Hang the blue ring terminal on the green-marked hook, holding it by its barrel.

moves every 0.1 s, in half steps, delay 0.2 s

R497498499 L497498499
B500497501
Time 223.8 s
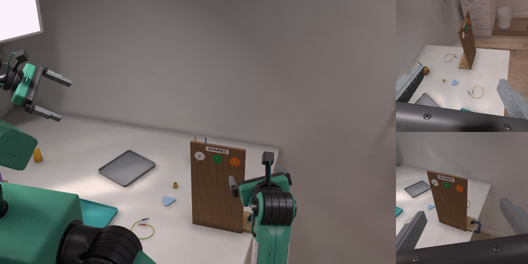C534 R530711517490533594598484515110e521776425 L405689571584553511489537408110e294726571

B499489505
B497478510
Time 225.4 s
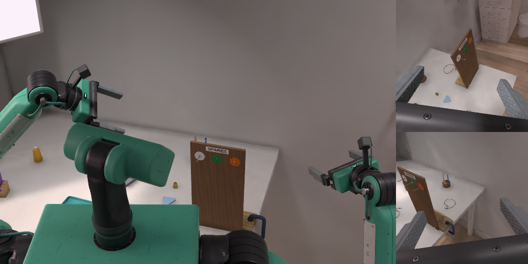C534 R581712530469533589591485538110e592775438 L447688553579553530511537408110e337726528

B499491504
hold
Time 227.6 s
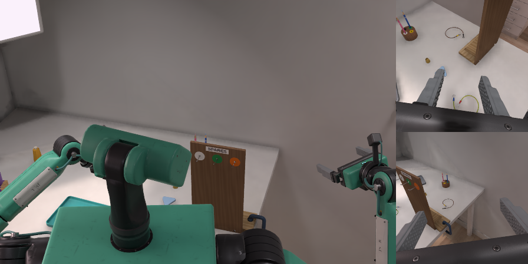C534 R585711532467533588590484540110e601775441 L444760581574560532531513406052e340761504

L498604522491492499493
L499604520491492499500
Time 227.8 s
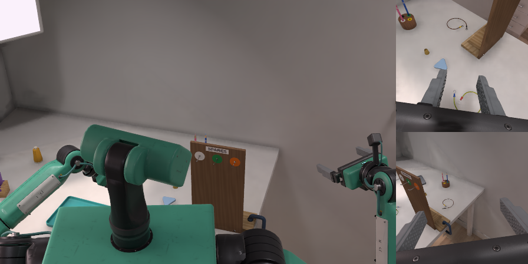C534 R585711532467533588590484540110e601775441 L444771584573560532533509406045e341765502

L501604519491490499500
L504598516494492500500
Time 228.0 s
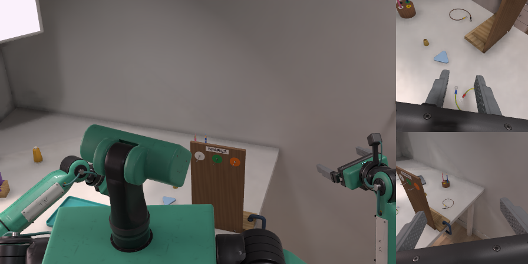C534 R585711532467533588590484540110e601775441 L444783586572561532536506407038e343768500

L506586511494494500500
L507570506496496500500
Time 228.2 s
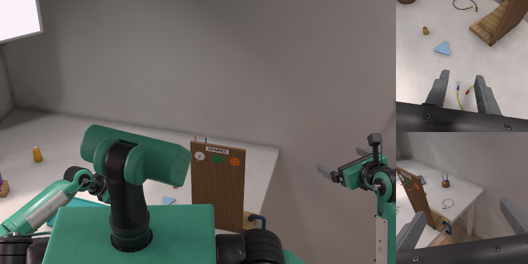C534 R585711532467533588590484540110e601775441 L445794588571562532539503408038e346772499

L505556502497496499500
L503540501
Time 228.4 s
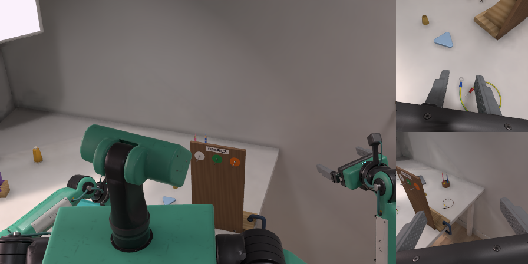C534 R585711532467533588590484540110e601775441 L446802589571563532540501408038e348775499

L504524500
L502512499
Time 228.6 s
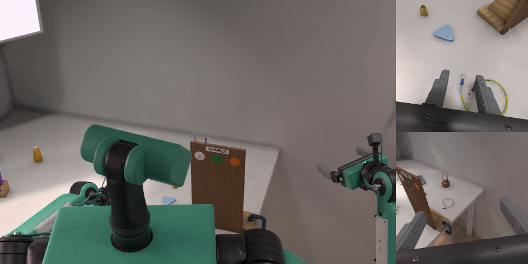C534 R585711532467533588590484540110e601775441 L446806589571563532541500409038e349776498

hold
hold
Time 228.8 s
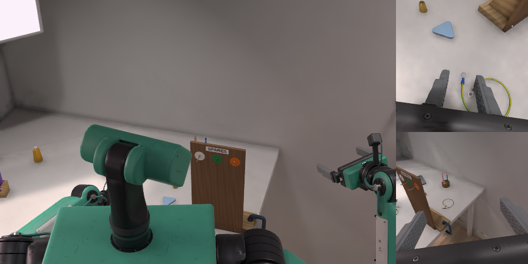C534 R585711532467533588590484540110e601775441 L447808589571562532541500409038e350777498

hold
hold
hold
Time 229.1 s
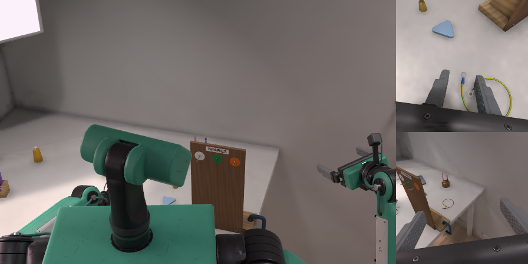C534 R585711532467533588590484540110e601775441 L447809589571563532541500409038e350777498

L497494499
hold
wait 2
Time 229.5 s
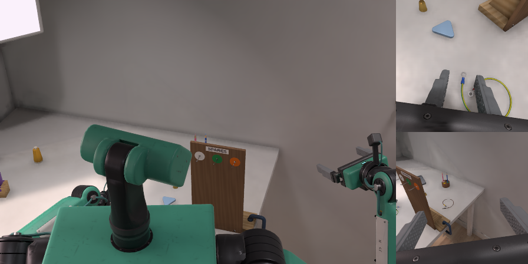C534 R585711532467533588590484540110e601775441 L447808589571563532541500409038e350777498

L499500498498500501491
L501504497
